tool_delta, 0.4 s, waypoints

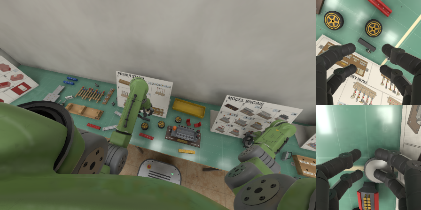R 614 816 173, -10 99 -11, 29 13 95, 19, tips 18 -17 147, 18 17 147, -18 16 146, -18 -17 146. L -88 651 337, -1 100 -1, -97 -1 -26, 38, tips 19 27 146, 18 -27 146, -18 -26 146, -18 27 147. Base. Camera 843, 0 85 52, 100 0 0

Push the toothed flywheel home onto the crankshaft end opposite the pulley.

R523476507500500500499t500500500i500499499m500502500r500500500 L500500500500500500501t500500500i500499500m500499501r500500499 B500500500
